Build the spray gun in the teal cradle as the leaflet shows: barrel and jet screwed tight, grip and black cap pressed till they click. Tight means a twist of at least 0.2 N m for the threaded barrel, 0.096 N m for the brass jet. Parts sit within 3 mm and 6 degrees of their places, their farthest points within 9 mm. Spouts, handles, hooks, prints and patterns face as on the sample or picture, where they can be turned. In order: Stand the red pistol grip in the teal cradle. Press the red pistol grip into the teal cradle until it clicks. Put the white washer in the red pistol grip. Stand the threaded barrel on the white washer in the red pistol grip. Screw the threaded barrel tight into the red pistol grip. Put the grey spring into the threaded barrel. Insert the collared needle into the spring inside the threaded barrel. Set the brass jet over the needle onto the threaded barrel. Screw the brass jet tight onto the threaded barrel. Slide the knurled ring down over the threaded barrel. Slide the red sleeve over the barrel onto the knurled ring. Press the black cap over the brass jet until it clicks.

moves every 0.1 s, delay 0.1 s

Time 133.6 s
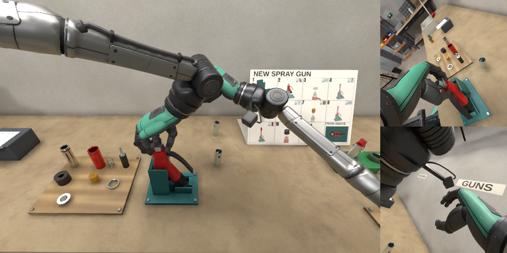C537 R501546364425550543457413525045t515517624i523577625m506577625r490540566l478539559e594568274 L482571329500600501600500499025t515474624i524435625m506433625r490458556l478458551e441496286 E500522

L500520500
L500521500
hold
hold
L500516500
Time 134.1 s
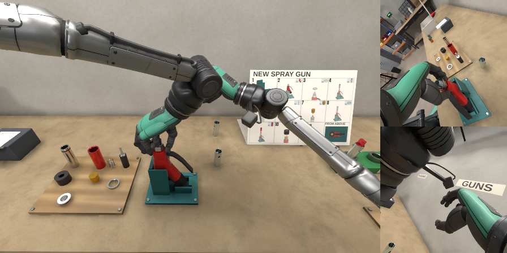C537 R501546365425550543457413525045t515517624i523577625m506577625r490540566l478539559e594568274 L482571330501600502600499499025t515474623i524435625m506433625r490458556l478458551e441496286 E500522

L500512500
L500507500
L500503500
L500499500
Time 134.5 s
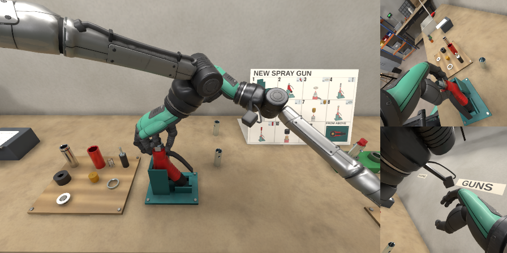C537 R501546364425550543457413525045t515517624i523577625m506577625r490540566l478539559e594568274 L482570329500600500600500499025t515474624i524435625m506433625r490458556l478458551e441496285 E500522

L500496500
L500496500
Lt504465485i498517494m500519491
Lt505461483i497519493m500521490
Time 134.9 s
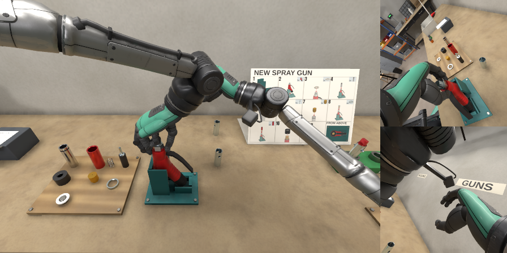C537 R501546364425550543457413525045t515517624i523577625m506577625r490540566l478539559e594568273 L482570328500600500600500499025t515474624i524435625m506433626r490458556l478458551e441496285 E500522

hold
Lt503470489i498514495m499516493
L500498500t501489497i500505498m499506498e502496498
L500500500t500501500i501500500m499500500
Lt500501500i500498500m500499500
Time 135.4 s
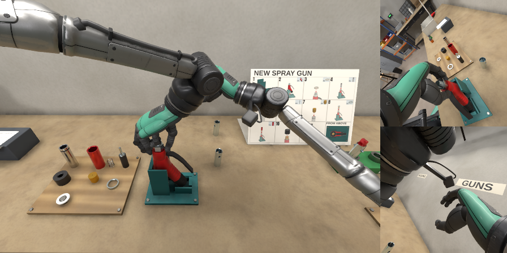C537 R502546364425550543457413525045t515517624i523577625m506577625r490540566l478539559e594568273 L482570328500600500600500499026t515475624i525435625m506432626r490458556l478458551e441495284 E500522

Lt500501500i500498500m500498500
Lt500501500i499497500m500498500
Lt500505499i500494500m500495499r500501501l500501501
Lt500509500i500491501m500492500r500503503
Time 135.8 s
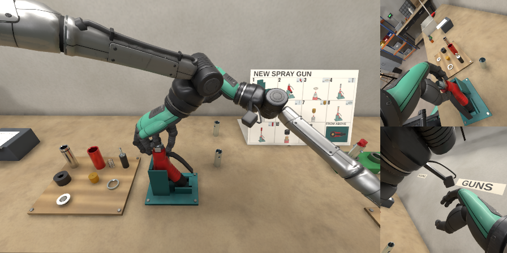C537 R502547364425550543457413525045t515517624i523577625m506577625r490540566l478539559e594568273 L482570329500600500600500499031t515477624i524432625m506430626r490458556l478458551e441495285 E500522

Lt500506500i500493500m500494499r500502506l501502505
Lm500497500l501501504
L500499500i499498500l501502504
L500490499r500500502l501502503
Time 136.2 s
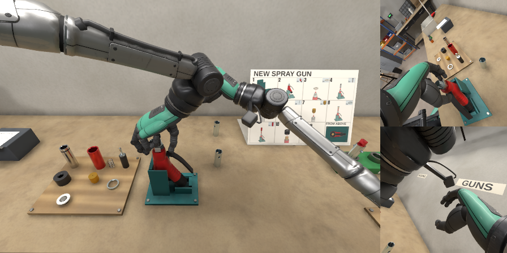C537 R501547364425550543457413525045t515517624i523577625m506577625r490540566l478539559e594568273 L482570329500600500600500499045t514484624i524424625m506423625r490460562l479460555e441495285 E500522

L499478499r500500502l501501503
L497463499r500500502
L491457498500501500500r500500502
L474469495500503500500r500500502l500499501e475484484
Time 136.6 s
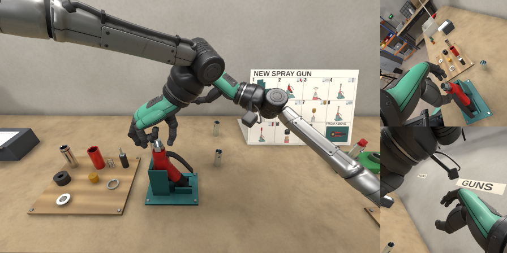C537 R501547364425550543457413525045t515517624i523577625m506577625r490540566l478539559e594568273 L482559328500600500600500499046t514484624i524423625m506423625r490460564l479462558e438490281 E500522

L457490491500505500500e460489482
L448510490500507500500e453497483
L449523490500507500500e454504485
L452529491500507501500
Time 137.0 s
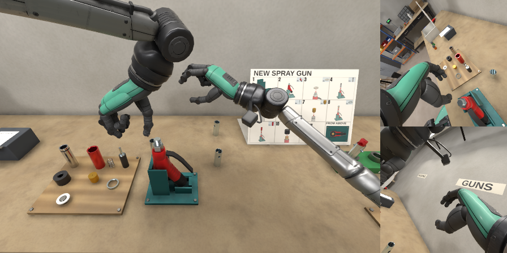C537 R501546364425550543457413525045t515517624i523577625m506577625r490540566l478539559e594568273 L464557325501600500600499491046t514484624i524423625m506423625r490460566l479461559e421488274 E500522

L453531491500506501500
L453531490499506500500e457520485
L452532490499507500500e454527483
L452532490500507501500e453535481
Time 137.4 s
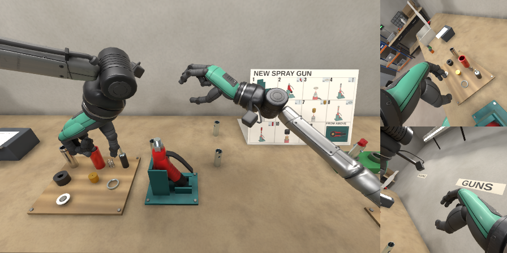C537 R501546364425550543457413525045t515517624i523577625m506577625r490540566l478539559e594568273 L445570321501600500598499481046t514484624i524423625m506423625r490460566l479461559e402496268 E500522

L453531490500507501500e454541477
L453532490500507501500e456547472
L453532490500507501500e460549466
L457534491500506501500e468547466
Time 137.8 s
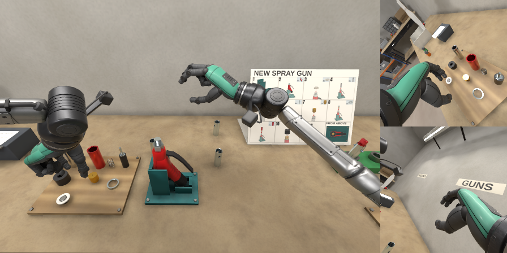C537 R502546364425550543457413525045t515517624i523577625m506577625r490540566l478539559e594568273 L425583318500600500596499471046t514484624i524423625m506423625r490460566l479461559e384515256 E500522

Re502502501 L464535492500505500500e478542470
Re501501500 L477531495e488529481
L490524498501501501500
L498514499
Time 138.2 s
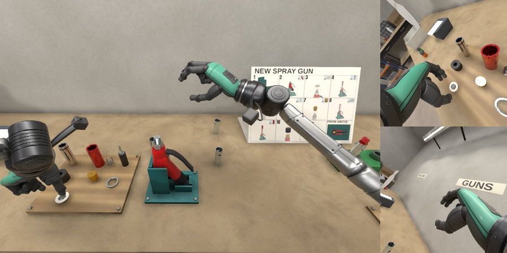C537 R502545364425550543457413525045t515517624i523577625m506577625r490540566l478539559e595567273 L413595315501600500594499465046t514484624i524423625m506423625r490460566l479461559e378526247 E500522

hold
hold
hold
L501506502
L502512504
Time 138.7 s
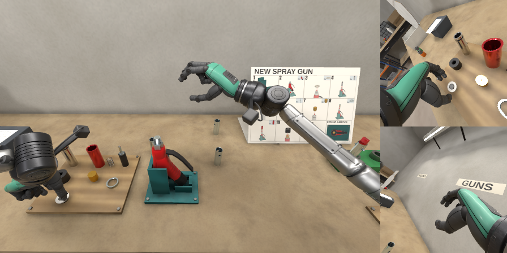C537 R501545364425550543457413525045t515517624i523577625m506577625r490540566l478539559e595567273 L412598315500600500594500465046t514484624i524423625m506423625r490460566l479461559e378526249 E500522

L502515503
L501515502e502508505
L500513500
L499510499
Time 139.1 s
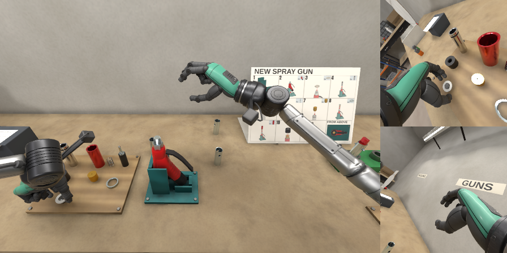C537 R501546364425550543457413525045t515517624i523577625m506577625r490540566l478539559e594567273 L413604317500600500594500465046t514484624i524423625m506423625r490460566l479461559e379529251 E500522

L500506500
hold
Lt501500501m500499500
Li501499500
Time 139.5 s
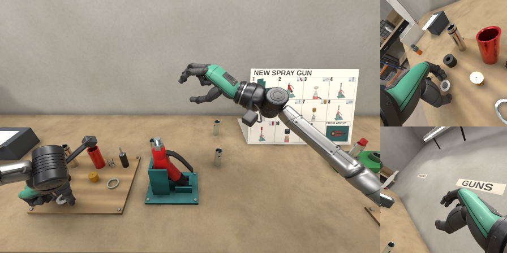C537 R501546364425550543457413525045t515517624i523577625m506577625r490540566l478539559e594568274 L413606317500600500594500465046t514484624i524423625m506423625r490460566l479461559e379530252 E500522

Lt502500501m501499500
L500500499
L500499499
hold
hold
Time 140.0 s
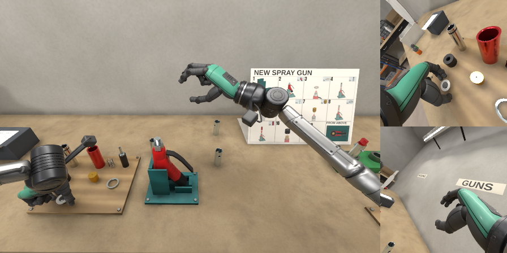C537 R501546364425550543457413525045t515517624i523577625m506577625r490540566l478539559e594568273 L413606317500600500594500465046t515484625i524422625m507422625r490460566l479461559e379530251 E500522

L500499500t501497500i499503500m499503500
L500499500t500495500i499505500m499505500
Lt499495500
Lt499495500i500505500m500505500
Lt500495500i500505500m500505500
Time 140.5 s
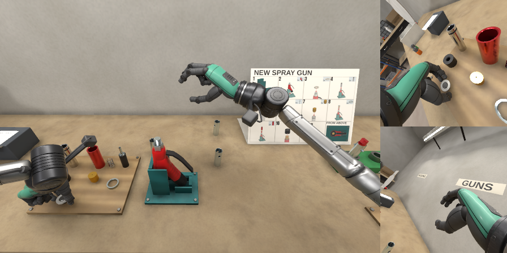C537 R501546364425550543457413525045t515517624i523577625m506577625r490540566l478539559e594568273 L413606317500600500594500465036t515479625i523427625m506428625r490460566l479461559e379530251 E500522

Lt500496500i500505500
Lt500495499i500502500r500500499
Lt500498500i500501500m500501500r500500501
Lt500496499i500502499m500502499r500500499
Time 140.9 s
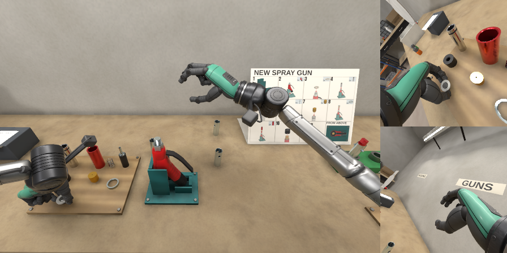C537 R501546364425550543457413525045t515517624i523577625m506577625r490540566l478539559e594568273 L413606317500600500594500465029t515475625i523431625m506431625r490460566l479461559e379530251 E500522

Lr500499498l500500498
Lt500495499i500503499m500503499r500500497
Lr500500497l500500497
Li500502500r500500497
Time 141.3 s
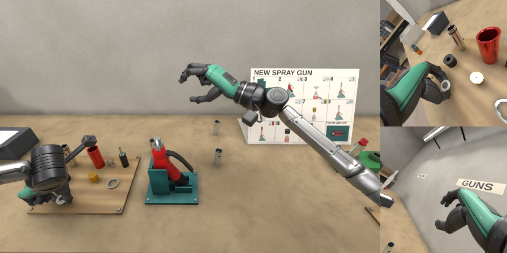C537 R501546364425550543457413525045t515517624i523577625m506577625r490540566l478539559e594568273 L413606317500600500594500465027t515474624i524432625m506432625r490460563l479461557e379530251 E500522

Lr500499498l500499498
Lt501496499
L500499500
L500494500
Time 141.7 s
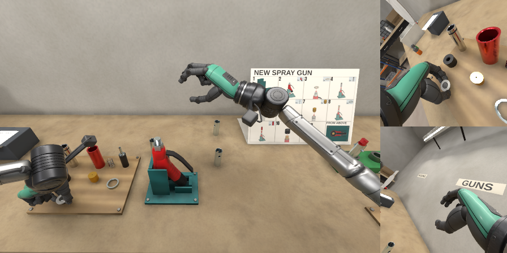C537 R501546364425550543457413525045t515517624i523577625m506577625r490540566l478539559e594568273 L413606317500600500594500465027t515474624i524432625m506432625r490459561l478460555e379530251 E500522

L500487500
L500480499
L503475500
L513469502500501500500
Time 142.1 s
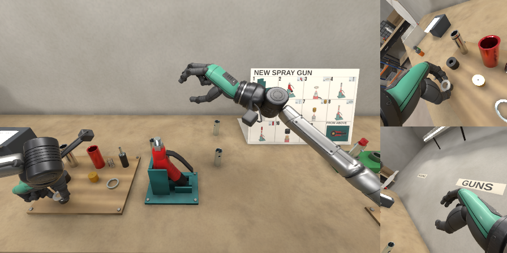C537 R501546364425550543457413525045t515517624i523577625m506577625r490540566l478539559e594568273 L413598317500600500594500465027t515474624i524432625m506432625r490459561l478460555e378529250 E500522

L524465504500502500500
L535464506500503500500
L541466507499504500500e518480529
L543467508499504499500e521478530
